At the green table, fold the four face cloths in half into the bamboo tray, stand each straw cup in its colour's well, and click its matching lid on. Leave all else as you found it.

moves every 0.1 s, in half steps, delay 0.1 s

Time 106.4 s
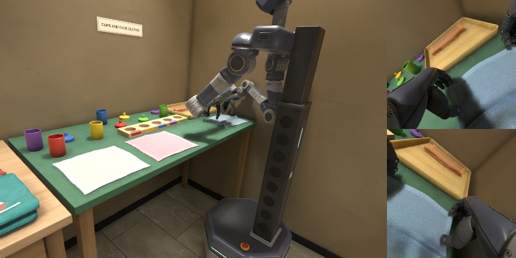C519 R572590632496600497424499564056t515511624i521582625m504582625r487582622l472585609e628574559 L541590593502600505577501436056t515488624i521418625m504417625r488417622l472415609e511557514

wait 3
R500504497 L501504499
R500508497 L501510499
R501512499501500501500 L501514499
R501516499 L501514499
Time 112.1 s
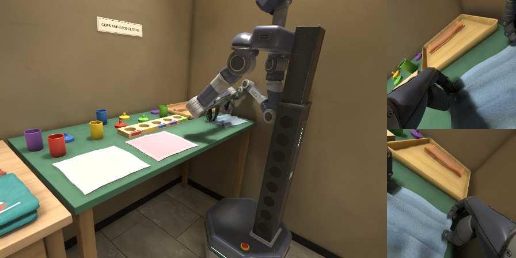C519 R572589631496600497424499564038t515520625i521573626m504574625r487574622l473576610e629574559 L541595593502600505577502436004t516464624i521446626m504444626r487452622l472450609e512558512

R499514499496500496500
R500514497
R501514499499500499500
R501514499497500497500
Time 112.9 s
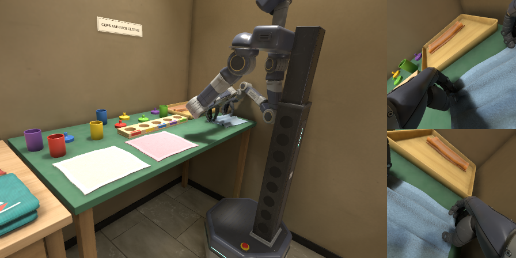C519 R572595631501600493424505564043t515517625i521575625m504575625r487577622l473578610e628574559 L541595593502600506577502436004t516464625i521446626m504444626r487452622l472450609e512558512

hold
Ri500502500m501502501
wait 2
R503502495t500506499i500496500m500496500r500494500l500497500
R505502493i500495500
R507504493t500505500m500495500r500494500
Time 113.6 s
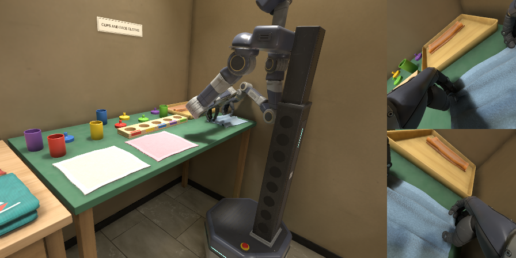C519 R572595631500600493424505564040t515520624i521575625m504575625r487573622l473577610e629574559 L541595593502600505577502436004t515464625i521446626m504445626r487452622l472450609e512558512

R509504492t500503500i500495500m500495500r500494500l500497500
R510504491t500503500i500495500m500495500r500494500
R510504491t500504500i500494500m500499500r500494500l500497500
R509504492i500494499r500494500l500497500
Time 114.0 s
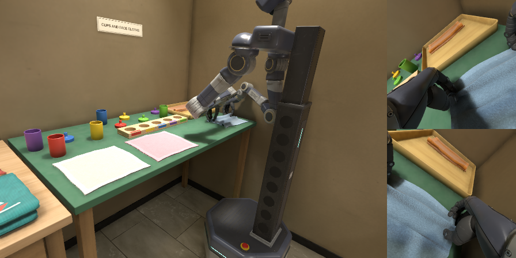C519 R574595630500600493424504564032t515525624i521569626m504573626r487565622l473573610e629574557 L541595593502600506577502436004t515464625i521446626m504445626r487452622l472450609e512558512

R509504492t500503500i500494499r500494500l500496500
R509504492499500499500t500504500i500494500r500494500l500495500
R509504492m500499499l500495500
R509504492t500504500i500496500l500494500
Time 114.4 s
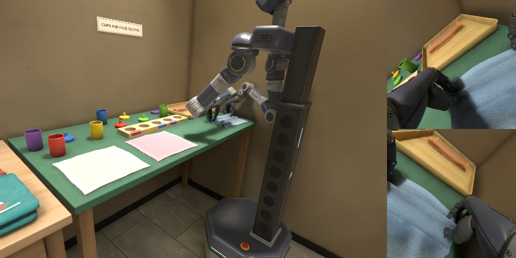C519 R575595629500600494423504564026t515529624i521563626m504577626r487558622l472567610e630574556 L541595593502600506577502436004t515464625i521446626m504445626r487452622l472450609e512558512

R507504493t500504500i500494500m500499500l500494500
R507502493i500494500m500499500l500494500
R507500493t500504500m500499500l500495500
Rt500504500m500499500
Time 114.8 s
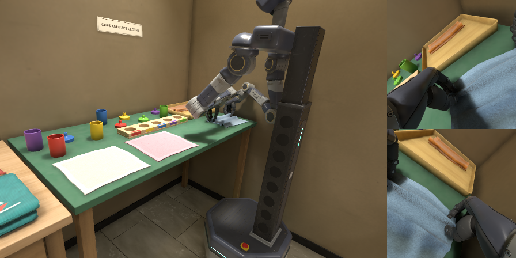C519 R575595628501600493423505564020t516534624i521558626m504578625r487557622l472560610e630573555 L541595593502600506577502436004t515464625i521446626m504445626r487452622l472450609e512558512

hold
Rt501513496i499490497m500495499r500503500l500503499
Rt503526488i499482493m500490498
Rt504535480i498477489m500486496r500502500
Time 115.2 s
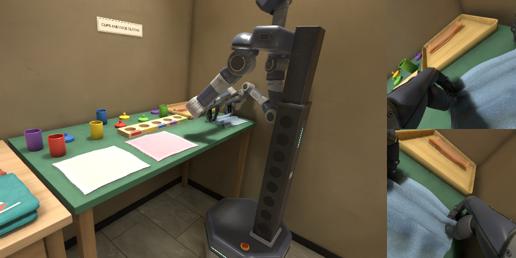C519 R576595628501600493424505564010t516540623i522556626m504574625r487559622l472561609e630573555 L541595593502600506577502436004t515464625i521446626m504445626r487452622l472450609e512558512

Ri498477489m500490497r501500500l500500501
Ri496476489r500498500
Rt505530483m500498500l500498500
Rt505529484m500498500
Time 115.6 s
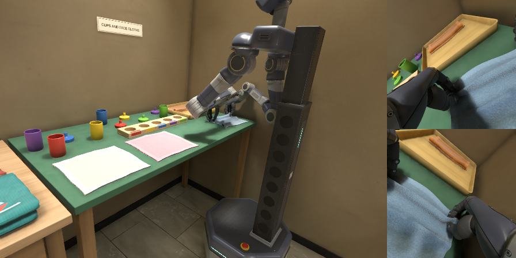C519 R576595628501600493424505564002t515543622i522556626m504565622r487559622l472561610e630573555 L541595593502600506577502436004t515464625i521446626m504444626r487452622l472450609e512558512

Rt505528485i497476490r500498500l500498500
Rt504525487i496477491
R501496499t504523489i497479491m500499500l501498500 L503498497
R500488500t504521491i498480492m500500501r500499499 L503488497
R500478500t503519492i496482493 L503478497
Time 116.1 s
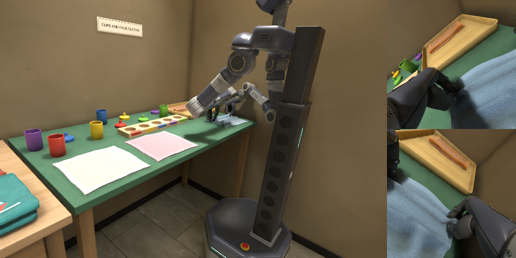C519 R576595628501600493424505564002t515543622i524555627m504565623r487557622l472559610e630573555 L541595593502600505577502436004t515464625i521446626m504444626r487452622l472450609e512558512

R499470501t504516494i498482494m500500501r500499500l500499500 L500468497m500502499
R499464501t506514495i502482494r500499500 L500462497r500501500
R496460501t504512495i500484494m500501500r500498500l500499500 L500460497e491486516
R496458501t503510497i498486495m500501500l500499500 L497458497
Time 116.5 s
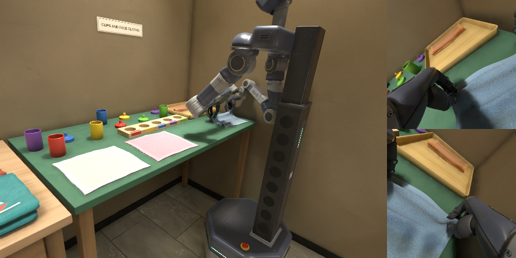C519 R575588628501600493424505564003t514542623i522556627m504566624r487555621l473557609e628575560 L541588592502600505577502436004t515465625i521446626m504445626r487453622l472450609e510556515

R494458503503500503500t502507498i498488496m500502501l500499500 L497456497501500501500
R494458503505500506500 L500458497503500503500
R496460501508500509500t503506498 L499462499503500506500
R497466503509500510500t502505499i498488497 L496466498503500506500
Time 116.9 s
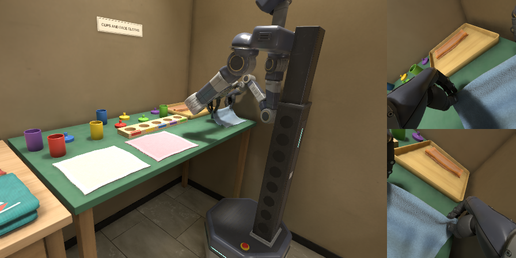C519 R574580629499600495424502564005t513542623i523556627m504568625r487554621l472556609e626575565 L541580592501600506577504436004t515465625i521446626m504445626r487453622l472450609e509554518

R497472503509500510500t502504499i498489497 L496470498504500504500
R496478501508500509500t502504499i498490497m500501500 L499478499504500504500
R497488500t502504499 L500490497
Rt502503499i498492497
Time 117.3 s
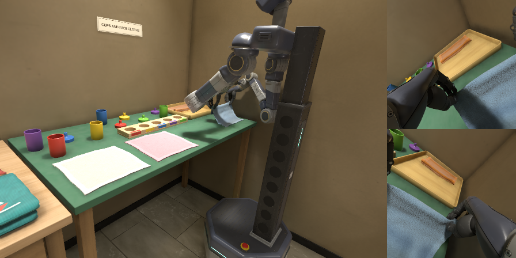C519 R573573630491600502424492564006t513541624i522555627m504568625r487554621l472556609e626575565 L540573592497600509576508436004t515465625i521446626m504445626r487453622l472450609e509552520

hold
hold
Rt503506499
Rt503508498i499493498
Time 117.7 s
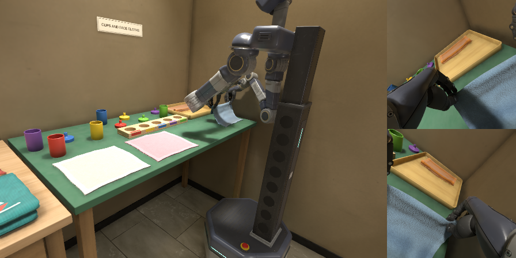C519 R572573630491600502424492564008t512538624i521552626m504569625r487554621l472556609e626575565 L540573592497600509576508436004t515465625i521446626m504445626r487453622l472450609e509552520

hold
R501498499
Rt503507499i499493498
Rt503506499
hold
Rr500499500l500499500
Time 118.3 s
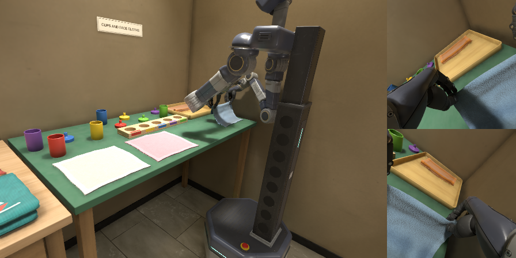C519 R572573630491600502424492564008t513538625i522553626m504569625r487553621l472555609e626575565 L540573592497600509576508436004t515465625i521446626m504445626r487453622l472450609e509552520

Rt503505499i500493498
Rt503504499i500494498
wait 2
Rt502504499
hold
R501498499501500501500 L500496497
R499490499503500503500 L499490499503500503500e494490505
R497482500504500504500 L497482500504500504500
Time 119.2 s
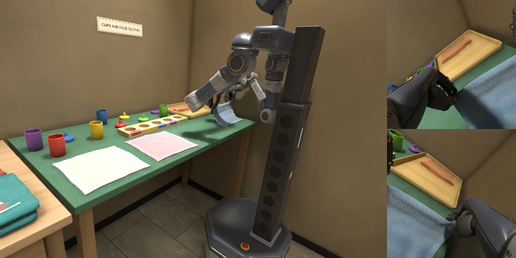C519 R572572631490599503424491564008t513537625i522552626m504569625r487553621l472555609e626575565 L540572592496599510576509436004t515465625i521446626m504445626r487453622l472450609e508551521

R496476501505500506500 L496476501505500506500
R494472503505500509500 L493472501507500507500
R491470502505500509500 L493470501505500509500
R491468502507500507500 L493468501505500509500
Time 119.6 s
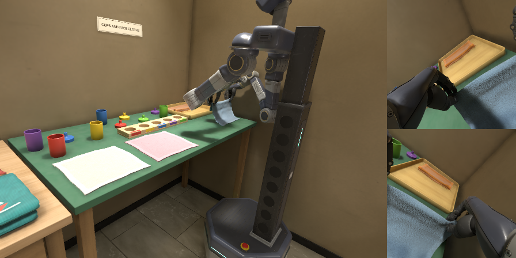C519 R570567631485599506425484564008t513537625i522552626m504569625r487553621l472555609e625575567 L538566593491599514576516437004t515465625i521446626m504445626r487453622l472450609e507549523

R490464504507500507500 L491464502507500507500
R487462504508500509500 L487462504508500509500
R487462504508498509500 L487462504508500509500e487478512
R487460504508500509500 L487462504507500507500e487476512
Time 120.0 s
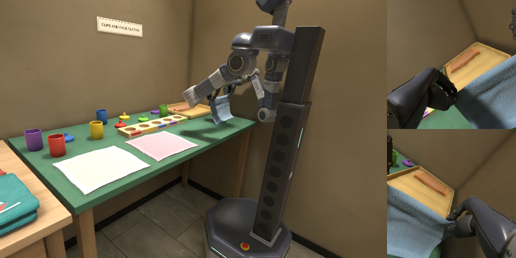C519 R567559633479597512426476562008t513537625i522552626m504569625r487553621l472555609e623576572 L535558595484597519574524438004t515465625i521446626m504445626r487453622l472450609e505545525

R486458505507500507500 L486458505505500509500
R484456506507500507500 L483456505507500510500
R483454508508500509500 L483454505508500509500
R481450506508500509500 L483450505508500509500
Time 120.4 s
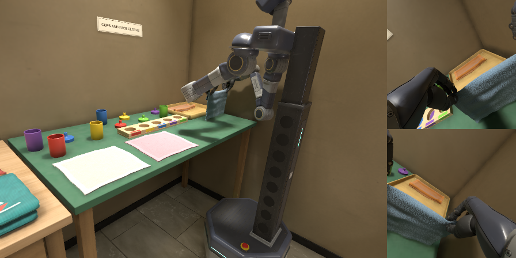C519 R563549635473595517427468561008t513537625i522552626m504569625r487553621l472555609e619575580 L531549596478595524573532439004t515465625i521446626m504445626r487453622l472450609e503540528

R481448506508500509500 L481448506508500509500
R480450507507500510500 L480450507507500507500e484470506
R478454509505500509500 L478456509505500506500
R478460509505500506500 L475462509505500506500
